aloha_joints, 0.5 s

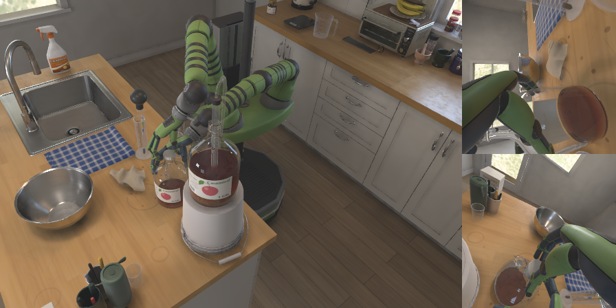R joints 73 -8 36 98 -50 68 83, 362 -676 242, 0 0 -100, -27 -96 0, 52, tips 15 7 146, 23 74 144, 6 74 144. L joints -67 84 17 29 0 31 -90, 352 -664 121, 54 -54 -64, 71 71 1, 118, tips 16 31 139, 23 -112 144, 6 -113 144. Torso joints 393. Camera 1195 -1095 1125, -55 47 -69, 61 79 5
[-1.162, 1.474, 0.288, 0.511, -0.008, 0.533, -1.571, 1.00, 0.016, 0.031, 0.139, 0.023, -0.112, 0.144, 0.006, -0.113, 0.144, 1.274, -0.132, 0.634, 1.708, -0.872, 1.179, 1.448, 0.44, 0.015, 0.007, 0.146, 0.023, 0.074, 0.144, 0.006, 0.074, 0.144, 0.393]

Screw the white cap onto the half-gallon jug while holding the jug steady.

[-1.160, 1.475, 0.291, 0.514, -0.007, 0.527, -1.573, 0.96, 0.017, 0.018, 0.144, 0.022, -0.099, 0.146, 0.006, -0.106, 0.144, 1.107, -0.241, 0.309, 1.807, -0.527, 0.739, 0.593, 0.43, 0.015, 0.007, 0.146, 0.023, 0.073, 0.144, 0.006, 0.074, 0.144, 0.393]
